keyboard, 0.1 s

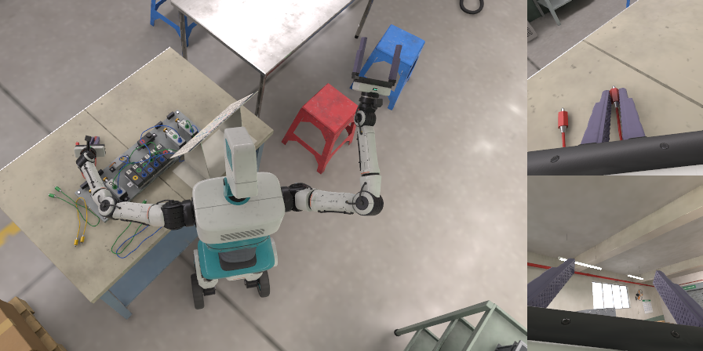R 524 1133 1067, 11 -62 77, 97 23 6, 128. L -627 1972 1107, -10 62 78, 99 1 11, 14. Base. Camera 1995, 9 90 43, 99 -10 0

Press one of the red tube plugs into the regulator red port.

L> d6 r15 w1 k1 e5 j4 x14
